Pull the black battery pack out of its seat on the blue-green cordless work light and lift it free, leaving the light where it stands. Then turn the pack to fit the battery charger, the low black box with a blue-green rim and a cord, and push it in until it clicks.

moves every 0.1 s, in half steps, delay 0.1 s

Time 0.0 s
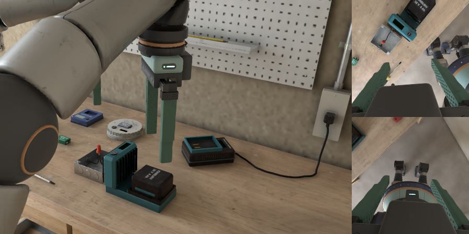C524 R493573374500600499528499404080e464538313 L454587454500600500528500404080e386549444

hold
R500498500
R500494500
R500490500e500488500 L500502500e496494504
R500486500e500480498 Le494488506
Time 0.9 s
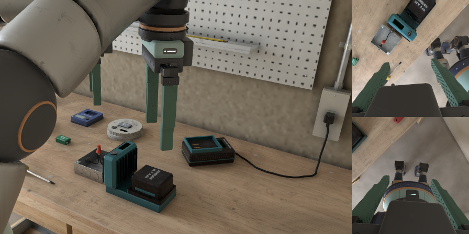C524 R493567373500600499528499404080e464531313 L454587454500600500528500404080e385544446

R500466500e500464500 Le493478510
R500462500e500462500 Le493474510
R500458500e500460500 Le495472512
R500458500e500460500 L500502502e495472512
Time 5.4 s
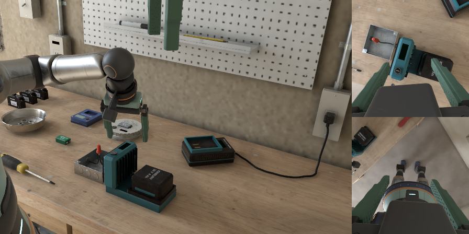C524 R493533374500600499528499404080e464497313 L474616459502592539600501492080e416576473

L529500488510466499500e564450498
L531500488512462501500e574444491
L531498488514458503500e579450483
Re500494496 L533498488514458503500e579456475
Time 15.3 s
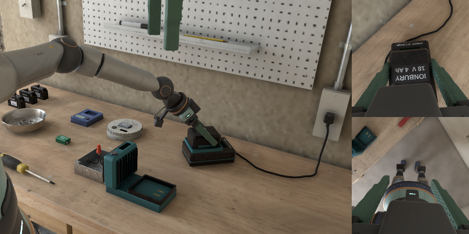C524 R493533374500600499528499404080e465498314 L532638507566573519525502403072e431567471

L500532500
L500540500
L500546500
hold
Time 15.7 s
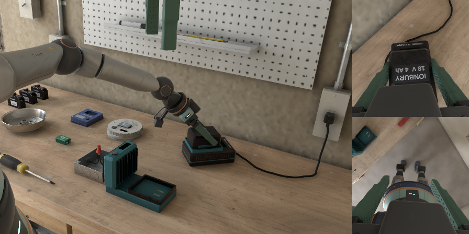C524 R492532373501600500528499404080e465498314 L532638507567572519525502403072e432568471

L500548500
hold
L500540500
L498526498
L498512498
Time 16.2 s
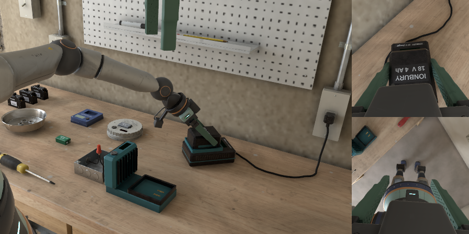C524 R493533373501600500528499404080e465498314 L532638507567572519525502403072e431568471

L498500498
L498492498
L500488498
L500486500
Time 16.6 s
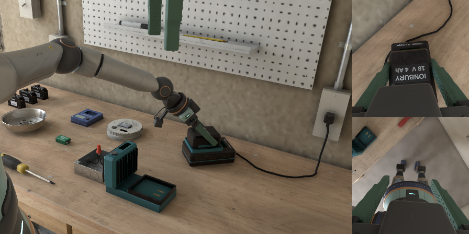C524 R493533374500600499528499404080e465498314 L532638507566573518525502403072e431567471

L500492500
hold
hold
hold
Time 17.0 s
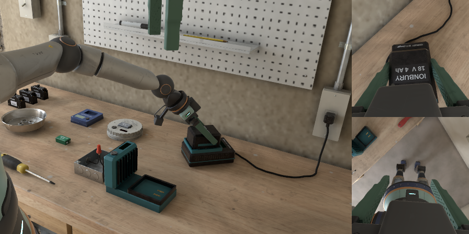C524 R493533374500600499528499404080e465498314 L532637507566573518525502403072e431567471

L500518498e508504497
L500540498e514518495
L498546498e510520493
L494556496
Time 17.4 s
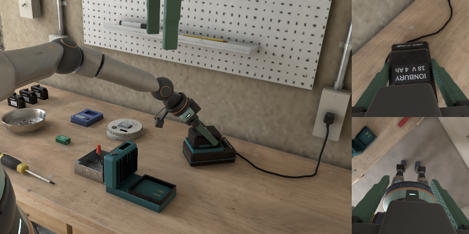C524 R492532373501600500528499404080e465497313 L533638507568571519526502403072e432568471

L494560496
hold
hold
L494556496
L494540496
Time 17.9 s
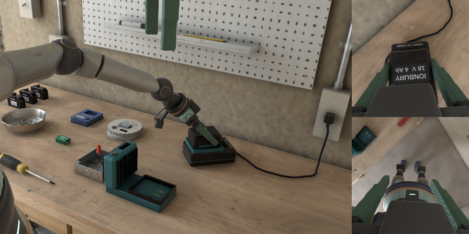C524 R492532372501600500528500404080e465497313 L533638507568571519526502403072e432568471

L494524496
L494508496
L494496496
L494490496
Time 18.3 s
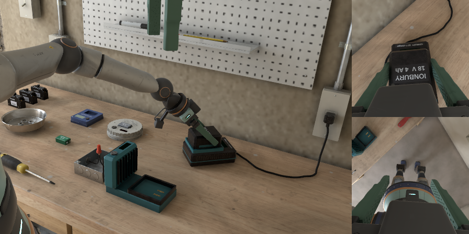C524 R493533374500600499528499404080e465498313 L533638507568571519526502403072e431567471

L496486496
hold
hold
hold
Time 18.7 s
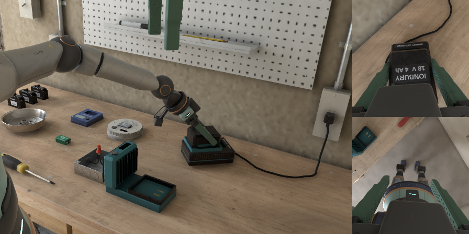C524 R493533374500600499528499404080e464498313 L532637507566573518525502403072e431566471

hold
L500498500
L500504500500500498510
L498504500500500500500
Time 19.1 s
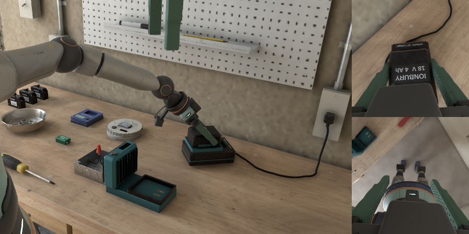C524 R493533374500600499528499404080e464497313 L532638507567572518525501403074e431567471

hold
hold
L496504498
L482486495
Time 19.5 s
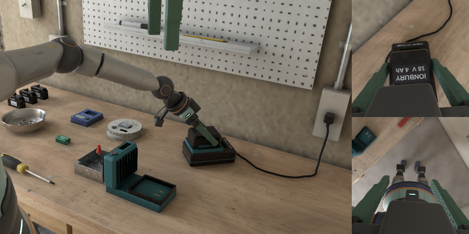C524 R493533374500600499528499404080e464497313 L532638507566573518525502403080e431567471

L463468490
L441456486e431464514
L426456479e409476514
L418464477e398498509
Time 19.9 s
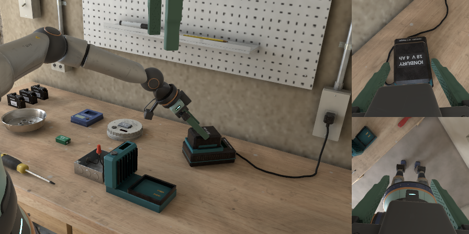C524 R493533374500600499528499404080e465497313 L521629504566573518525502403080e416561474

L416474479
L435482482
L457490487
L480496493
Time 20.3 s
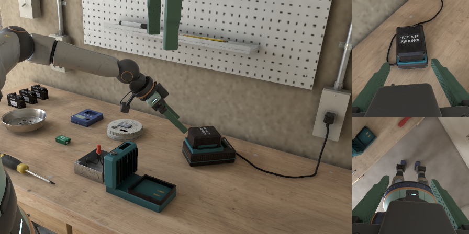C524 R493533374500600499528499404080e465497313 L506624500566573518525502403080e399563474

hold
hold
hold
hold
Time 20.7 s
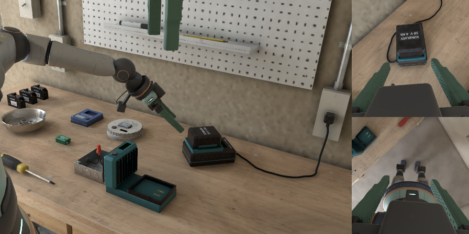C524 R493533374500600499528499404080e464497313 L505624500566573518525501403080e398563474

hold
hold
hold
hold
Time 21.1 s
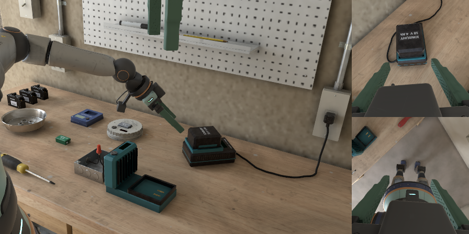C524 R493533374500600499528499404080e464497313 L505624500566573518525501403080e398563474

L500500500
done
